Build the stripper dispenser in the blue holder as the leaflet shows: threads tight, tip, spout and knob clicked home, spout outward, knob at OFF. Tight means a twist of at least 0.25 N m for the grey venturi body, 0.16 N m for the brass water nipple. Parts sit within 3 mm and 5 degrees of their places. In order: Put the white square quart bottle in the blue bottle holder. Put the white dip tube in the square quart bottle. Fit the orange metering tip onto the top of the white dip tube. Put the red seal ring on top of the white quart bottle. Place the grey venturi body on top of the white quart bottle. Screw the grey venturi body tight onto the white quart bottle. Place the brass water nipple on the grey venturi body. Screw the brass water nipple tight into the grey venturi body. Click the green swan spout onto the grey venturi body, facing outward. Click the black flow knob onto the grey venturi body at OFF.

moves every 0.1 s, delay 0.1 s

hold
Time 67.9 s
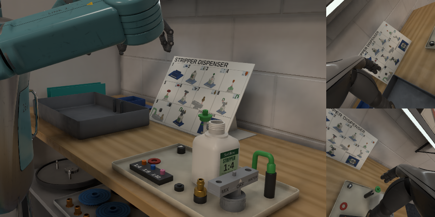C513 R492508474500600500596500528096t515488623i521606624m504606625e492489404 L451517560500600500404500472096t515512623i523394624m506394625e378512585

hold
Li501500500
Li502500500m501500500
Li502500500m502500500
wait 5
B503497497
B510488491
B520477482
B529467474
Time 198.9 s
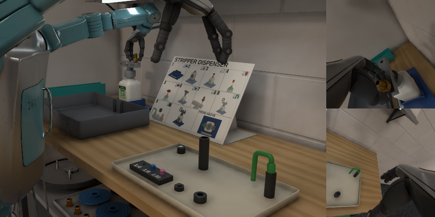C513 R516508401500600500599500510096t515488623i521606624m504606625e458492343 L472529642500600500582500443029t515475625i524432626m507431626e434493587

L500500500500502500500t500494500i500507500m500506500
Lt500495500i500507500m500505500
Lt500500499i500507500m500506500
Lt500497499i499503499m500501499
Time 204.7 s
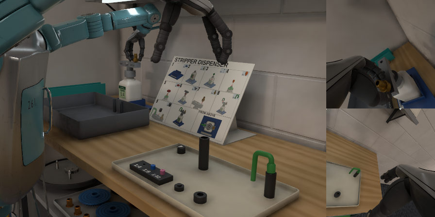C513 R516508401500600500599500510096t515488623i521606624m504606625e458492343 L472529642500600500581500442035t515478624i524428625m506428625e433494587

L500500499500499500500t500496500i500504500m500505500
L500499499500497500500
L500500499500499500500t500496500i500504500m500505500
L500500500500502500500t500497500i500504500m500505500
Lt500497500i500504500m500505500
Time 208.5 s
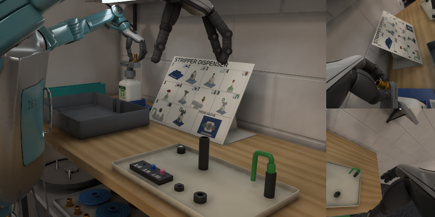C513 R516508401500600500599500510096t515488623i521606624m504606625e458492343 L472529641500600500403500525020t516473624i524438625m506438625e411499595

Lt500501500i500498500m500498500
Lt500502500i500497500m500498500
Lt500503500i500497500m500497500
L500500500500494500500t500506500i500493500m500492500
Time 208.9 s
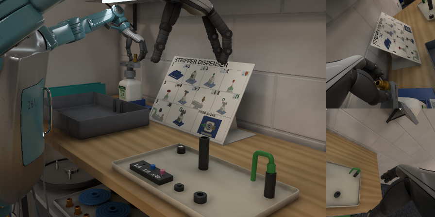C513 R516508401500600500599500510096t515488623i521606624m504606625e458492343 L472529641500600500404500528025t516475624i524435625m506436625e412498595

L500501500500483500500t499503500
L499501500500470501500
L499500500500458500500
L500499500500450499500e470524501
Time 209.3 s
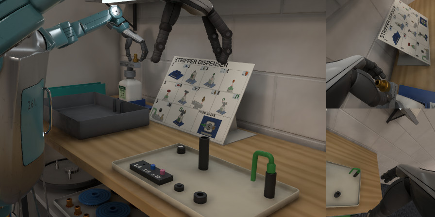C513 R516508402500600500599500510096t515488623i521606624m504606625e458492343 L472530641499600500400499497035t515479624i524429625m506428625e403503596

L501499500500446499500
L501499500500444499500
L500500500500444499500
L500500500500444500500
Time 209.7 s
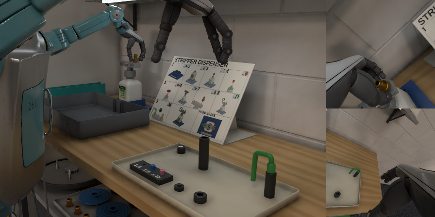C513 R516508401500600500599500510096t515488623i521606624m504606625e458493343 L472530641499600500432499427035t515479624i524429625m506428625e395510596

L501500500500444500500
L501500500500443500500
L500500500500443500500
L500500500500444501500
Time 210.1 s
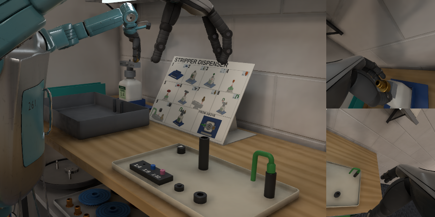C513 R516508401500600500599500510096t515488623i521606624m504606625e458493343 L472529641501600500517499401035t515479624i524429625m506428625e409503595

L500501500500445501500
L500501499500451501500
L500500499500463501500
L500500499500477501500
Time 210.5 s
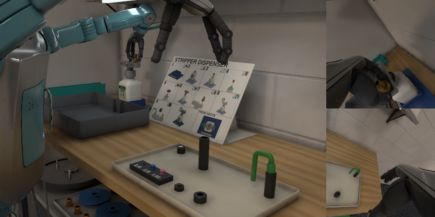C513 R516508402500600500599500510096t515488623i521606624m504606625e458493343 L472530641500600500572500431035t515479624i524429625m506428625e425498591

Re500501500 L499499499500489500500e513486491
hold
hold
hold
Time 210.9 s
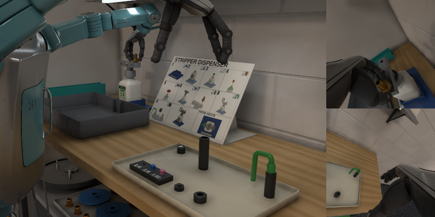C513 R516508401500600500599500510096t515488623i521606624m504606625e458493343 L472529641500600500582500442035t515479624i524429625m506428625e433493587

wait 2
L500500500500499500500t500494500i500504500m501505500
L500501501500498500500
L500501501500499500500t500495500i500505500m500505500
L500500500500502500500t500496500i500505500m500506500
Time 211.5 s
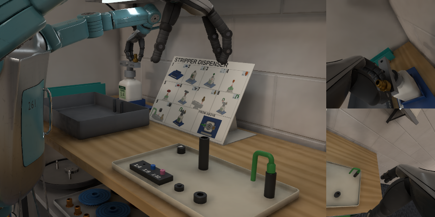C513 R516508401500600500599500510096t515488623i521606624m504606625e458493343 L472530641500600500582500443028t515475624i524432625m507432625e433493587

Lt500496500i500505500m500505500
Lt500501500i500505500m500506500
Lt500499500i499500500m500501500
Lt500493498i499501499m500502498
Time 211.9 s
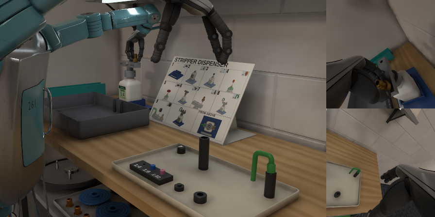C513 R516508401500600500599500510096t515488623i521606624m504606625e458493343 L472530641500600500581500442022t515474625i524436625m507437626e432493587

Lt501488497i499503499m500503498
Lt501487497i499505499m499506498
hold
L500500500500501500500i499506498
L500500501500508500500
L500500500500517500500
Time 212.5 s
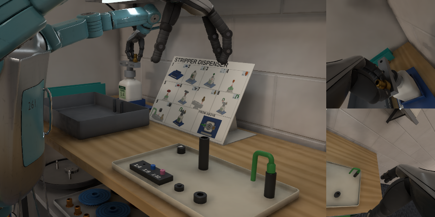C513 R516508401500600500599500510096t515488623i521606624m504606625e458493343 L472530641500600500580500440019t515471624i523437625m506437626e431493588

L500500500500529500500
L500500501500540500500
L500500500500546500500
L500500500499549500500
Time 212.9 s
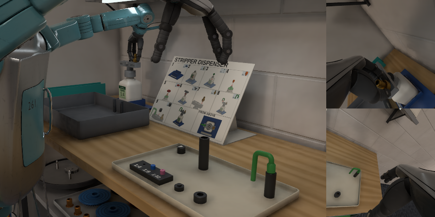C513 R516508401500600500599500510096t515488623i521606624m504606625e458493343 L472530642499600500544500410019t516471624i523436625m506438625e414498594

L500500500499550500500
L500500500500550500500
L500500500500549499500t499488497
L500500500499549500500
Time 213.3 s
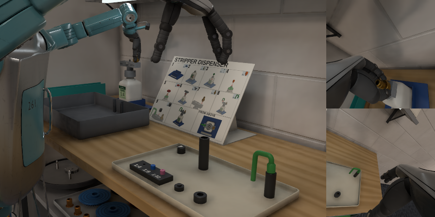C513 R516508401500600500599500510096t515488623i521606624m504606625e458493343 L472530641499600500483500402019t516471624i523436625m506438625e402505596

L500500500499550500500
L500500500500550500500
L500500500500550499500
L500501500500550500500
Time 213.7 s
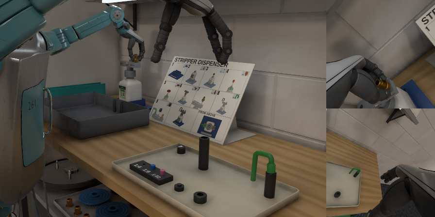C513 R516508402500600500599500510096t515488623i521606624m504606625e458493343 L472530641499600500422499438019t515471624i523437625m506438625e395510596

L500500500500548500500
L500501500500545500500
L500500500500536500500
L500500500501524500500e528481495
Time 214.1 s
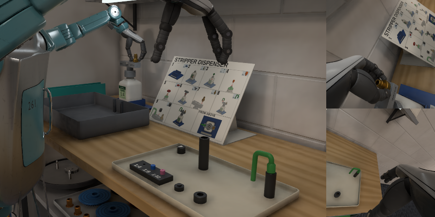C513 R516508401500600500599500510096t515488623i521606624m504606625e458493343 L472530641500600500400500509019t515471624i523437625m506438625e407502596

L500500500501512500500
L500500500500504500500
L500500500500501500500
Lt498489497
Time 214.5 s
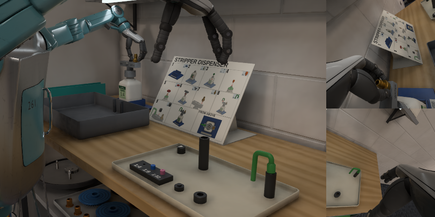C513 R516508402500600500599500510096t515488623i521606624m504606625e458493343 L472530641500600500403500524019t515471624i523437625m506438626e411499595

hold
L500500500500501500500t499494499i500503500m500503499
L500500500500502500500t501500500i500499500m500501500
L500500500500503500500t501501500m500499500
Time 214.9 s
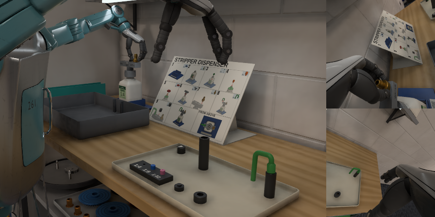C513 R516508401500600500599500510096t515488623i521606624m504606625e458493343 L472530641500600500403500525019t514471624i523436625m506438626e411499595

Lt500501500i500498500m500498500
Lt500502500i500498500m500497500
Lt500502500i500497500m500497500
L500500500500493500500t500506500i500494500m500492500
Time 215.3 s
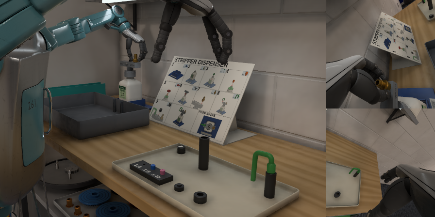C513 R516508401500600500599500510096t515488623i521606624m504606625e458493343 L472530641500600500404500528024t515474625i523434625m506435626e412498595

L500500500500483501500t500504500
L499501500500471501500
L500500500500458500500
L500500500500450499500
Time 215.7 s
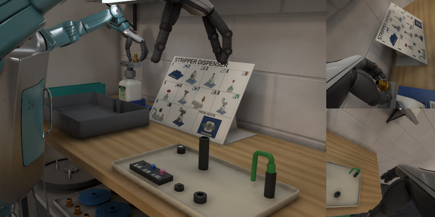C513 R516508402500600500599500510096t515488623i521606624m504606625e458493343 L472530641498600500400498497035t515478625i523428625m506428626e400506596

L501499500500446499500e481518500
L501499500500444499500
L501500500500443499500
L500499500501444500500
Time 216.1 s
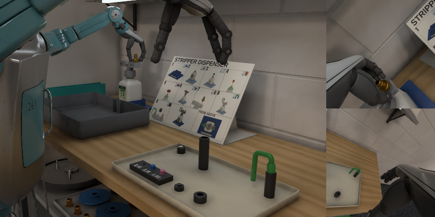C513 R516508401500600500599500510096t515488623i521606624m504606625e458493343 L472530641499600500425499434035t515478625i523428625m506428626e395510596

L500500500500444500500e526481500
L501500500500444500500
L500501500500443500500
L500501500500444501500
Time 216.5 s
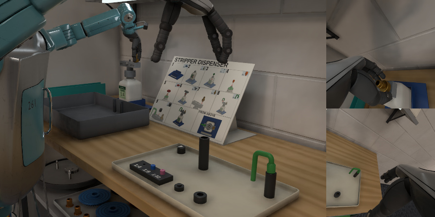C513 R516508401500600500599500510096t515488623i521606624m504606625e458493343 L472530642500600500506500400035t515478625i523428625m506428626e409502595

L500500500500445501500
L500500499500451501500
L500500499500463501500
L500501499500477501500
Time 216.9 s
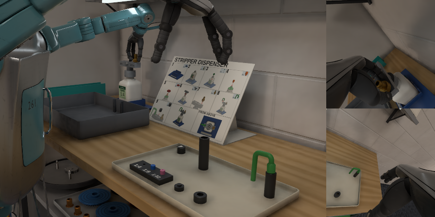C513 R516508401500600500599500510096t515488623i521606624m504606625e458493343 L472530642500600500567500426035t515478625i523428625m506428626e425497591

L500500499500490500500
Re499500500 Le502489496
L499500500500500500500
hold
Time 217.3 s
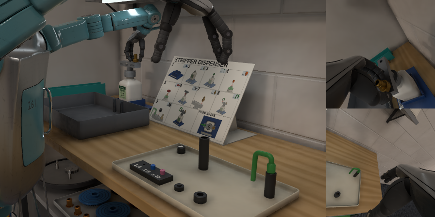C513 R516508402500600500599500510096t515488623i521606624m504606625e458493343 L472530641500600500581500442035t515478625i523428625m506428626e432493587

hold
hold
hold
L500499500500498500500t500493500i500505500m501506500
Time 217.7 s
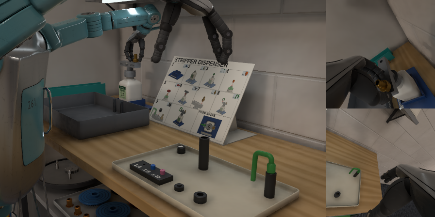C513 R516508401500600500599500510096t515488623i521606624m504606625e458493343 L472530641500600500581500442035t515478625i523428625m506428626e432493587

L501499500500497500500
L501500500500499500500t500493500i500505500m500506500
L500500500500502500500t500494500i500505500m500506500
Lt500500499i500505500m500506500
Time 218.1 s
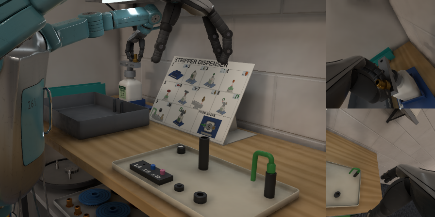C513 R516508401500600500599500510096t515488623i521606624m504606625e458493343 L472530641500600500582500443022t515471625i524435626m506435626e433493587

L499500501500501500500t500500499i500505500m500501499
Lt500495499i500501500m500503499
Lt500489498i500501499m500504498
Lt501485497i499503499m500506498
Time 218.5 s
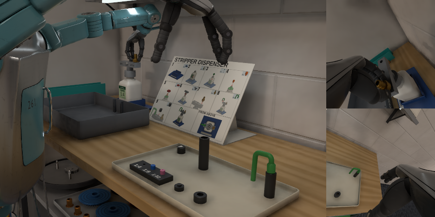C513 R516508401500600500599500510096t515488623i521606624m504606625e458493343 L472530641500600500581500442020t515471625i524437626m507436626e433493587

Lt501485496i499505498m499507497
hold
L500500500500501500500
L500500500500508500500
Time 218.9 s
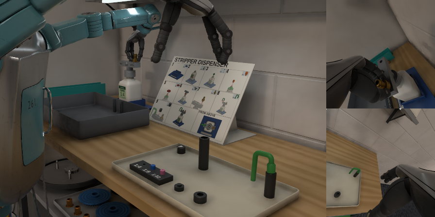C513 R516508401500600500599500510096t515488623i521606624m504606625e458493343 L472530641500600500581500442019t516470625i523437625m506436626e433493587

L500500500500517500500
L500500500500529500500
L500500500500540500500
L500500500500547500500
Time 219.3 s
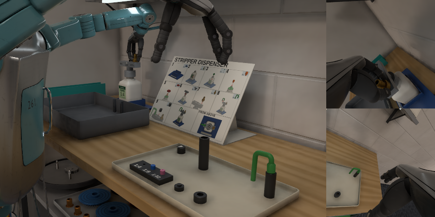C513 R516508401500600500599500510096t515488623i521606624m504606625e458493343 L472530641499600500552500415018t516470625i524437625m506436626e419496593

L500500500499549500500
L500500500499549500500
L500500500500549499500t499487497
L500500501500550499500
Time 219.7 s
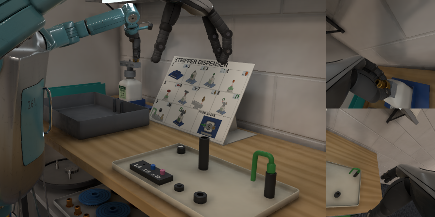C513 R516508401500600500599500510096t515488623i521606624m504606625e458493343 L472530641499600500483500401018t516470625i524437625m506436626e402505596

L500500501499550500500e477519500
L500500500499550500500
L500500500499550499500
L500500501499550499500
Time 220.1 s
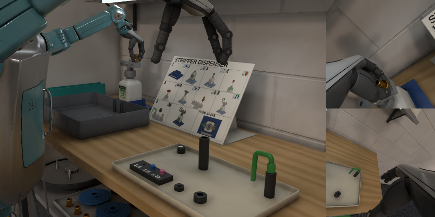C513 R516508401500600500599500510096t515488623i521606624m504606625e458493343 L472530641499600500428499431018t516470625i523437625m506436626e396510596

L500500501500549499500
L501500500501548500500
L500501500500546500500t498487496e531477498
L500500500500536500500
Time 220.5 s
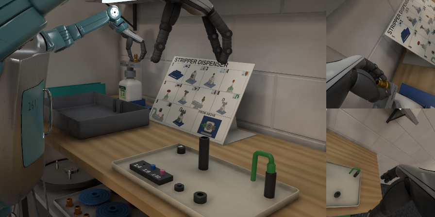C513 R516508402500600500599500510096t515488623i521606624m504606625e458493343 L472530641499600500400499494018t516470625i523437625m506436626e399507596

L501500500501524499500
L501500500501512500500
hold
L500500500500501500500
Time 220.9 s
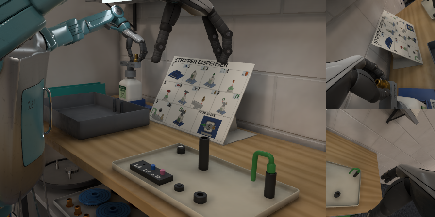C513 R516508401500600500599500510096t515488623i521606624m504606625e458493343 L473530641500600501403500524018t515470625i523437625m506436626e410500595

hold
L500500500
hold
L500500500500501500500t499494498i500503499m500504499
L500500500500502500500t500501500i500501500m500501500
L500500500500503500500i500499500m500499500
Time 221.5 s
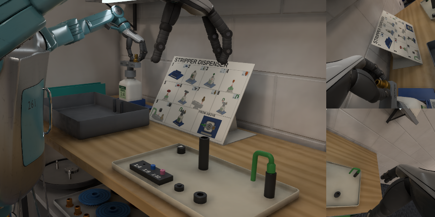C513 R516508401500600500599500510096t515488623i521606624m504606625e458493343 L472530641500600500403500525019t515470625i524437625m506436626e411500595

Lt500501500i500498500m500498500
Lt500501500i500497500m500497500
Lt500502500i500497500m500497500
L500500500500493501500t500508499i500493500m500494499
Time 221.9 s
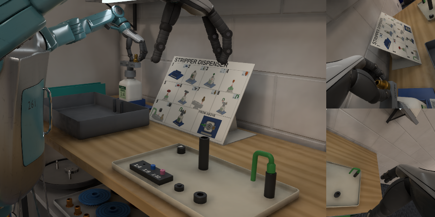C513 R516508401500600500599500510096t515488623i521606624m504606625e458493343 L472530641500600500404500528024t516473625i524434625m506433626e412499595

L500500500500483501500i500495500
L499500500500471500500t500504499
L499500500500458499500i500499500m501499500
L500500500500450499500t500499500
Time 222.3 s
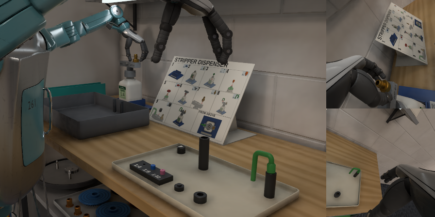C513 R516508402500600500599500510096t515488623i521606624m504606625e458493343 L472530641499600500400499505036t515480624i524429625m506428625e404503596

L501500500500446499500
L501500500500444500500
L501499500500444500500
L501499500500444499500
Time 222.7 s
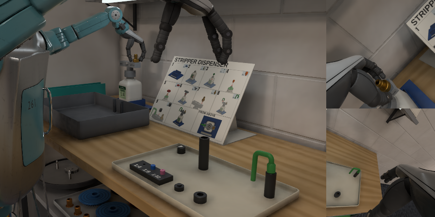C513 R516508401500600500599500510096t515488623i521606624m504606625e458493343 L472530641499600500425499434035t515479624i524429625m507428625e394509596

L500500500500443499500
L500501500500443500500
L500500500500444501500
L500500500500444501500
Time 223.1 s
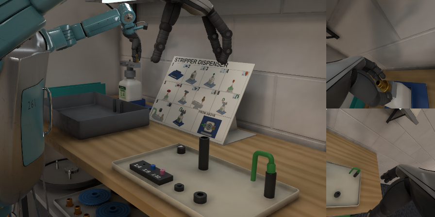C513 R516508401500600500599500510096t515488623i521606624m504606625e458493343 L472530642501600500507500400035t515479624i524429625m507428625e409503596

L500500499500444501500
L500501499500451501500
L500501499500463501500
L500500499500477501500
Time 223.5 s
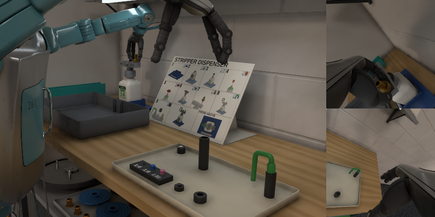C513 R516508401500600500599500510096t515488623i521606624m504606625e458493343 L472530642500600500567500426035t515479624i524428625m507428625e425499591

Re500501500 L500498499500490500500e513488491
L500499499500497500500
hold
hold
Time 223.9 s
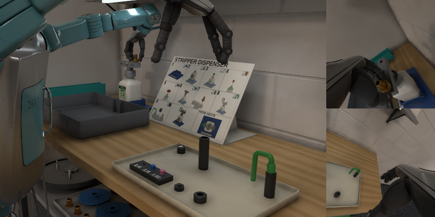C513 R516508401500600500599500510096t515488623i521606624m504606625e458493343 L472530641500600500582500442035t515479624i524428625m507428625e433494587

L501501500500499500500t500499500i500501500m500502500
L500501500500498500500t500496500i500504500m500505500
L500501500500499500500
L500501500500502500500t500496500i500504500m500505500
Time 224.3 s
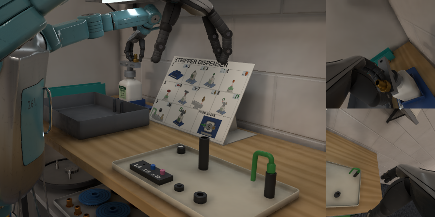C513 R516508401500600500599500510096t515488623i521606624m504606625e458493343 L472530641500600500583500444030t516476624i524431625m507431625e433494587

Lt500497500i500504500m500505500
Lt499497500i500504500m500505500
Lt499497500i500504500m500505500
Lt500501500i500504500m499500500
